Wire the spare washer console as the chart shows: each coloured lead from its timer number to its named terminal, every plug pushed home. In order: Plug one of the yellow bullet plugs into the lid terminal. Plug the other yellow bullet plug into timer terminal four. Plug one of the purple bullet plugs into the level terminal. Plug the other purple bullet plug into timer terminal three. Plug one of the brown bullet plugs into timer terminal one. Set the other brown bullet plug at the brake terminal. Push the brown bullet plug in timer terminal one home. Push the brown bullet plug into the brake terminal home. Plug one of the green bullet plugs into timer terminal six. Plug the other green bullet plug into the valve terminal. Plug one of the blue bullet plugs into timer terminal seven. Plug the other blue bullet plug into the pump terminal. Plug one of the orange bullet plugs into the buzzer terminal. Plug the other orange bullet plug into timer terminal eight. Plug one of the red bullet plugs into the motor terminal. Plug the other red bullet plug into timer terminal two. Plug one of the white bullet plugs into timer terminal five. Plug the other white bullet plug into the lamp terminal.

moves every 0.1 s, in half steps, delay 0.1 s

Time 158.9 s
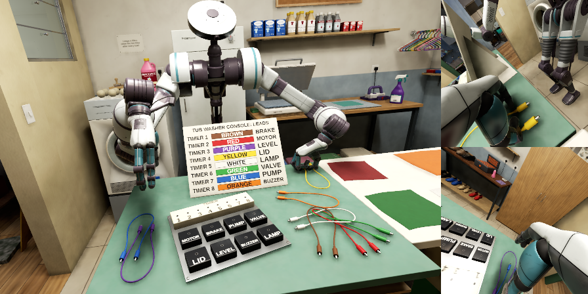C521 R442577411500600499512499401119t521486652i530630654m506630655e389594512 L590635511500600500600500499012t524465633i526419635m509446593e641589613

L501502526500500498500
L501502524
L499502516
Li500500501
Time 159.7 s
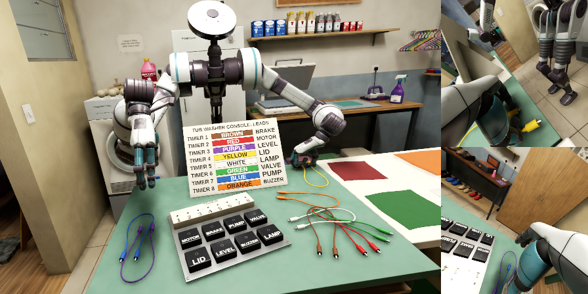C521 R442577412500600499512499401119t521486652i530630654m506630655e389594512 L590635517500600500600500499012t524465633i526419635m509446593e642586619

Lt500496500i501505500
Li501505500
L500500500t500499500i500505500
Lt500498500
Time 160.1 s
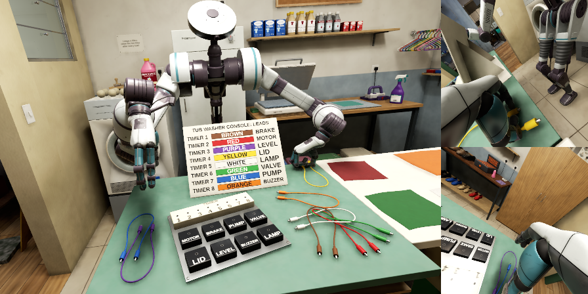C521 R443577412500600499512499401119t521486652i530630654m506630655e389594512 L590635517500600500600500499005t524460633i527425635m509446593e642587619

Lt500497500i500504501
Lt500496500i501505500
Lt500500499i500501500
Lt500497499i500502499m500500499
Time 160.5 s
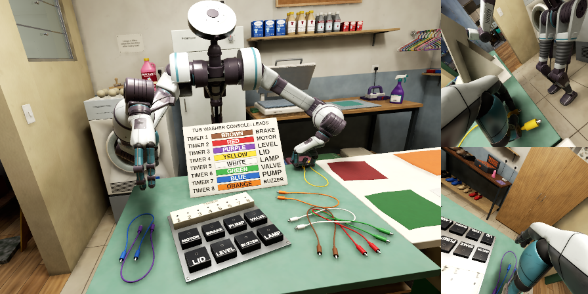C521 R442577412500600499512499401119t521486652i530630654m506630655e389594512 L590635517501600500600499499000t524458634i527429636m509446593e642586619

Lt501494498i501504498m500501496
L500502500
Lm500500496
L500502500i500505498m500500496
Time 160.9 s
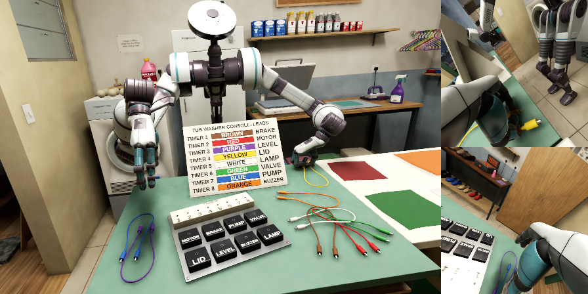C521 R443577412500600499512499401119t521486652i530630654m506630655e389594512 L590635517501600500600499499000t524457633i528430635m509446589e642586619

R500500500 Lm500500496
Lm500500496
hold
Lm500500496
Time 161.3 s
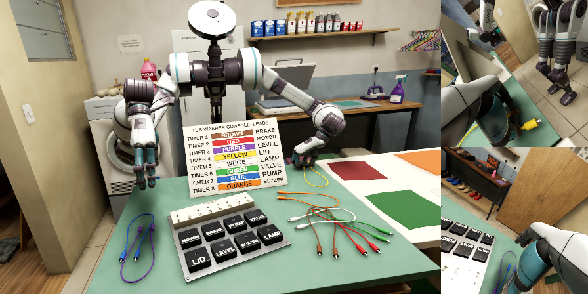C521 R442577412500600499512499401119t521486652i530630654m506630655e388594512 L590635517501600500600499499000t524457634i527430635m509446585e642586619

hold
Lm500500497
Lm500499498
Rm500499500
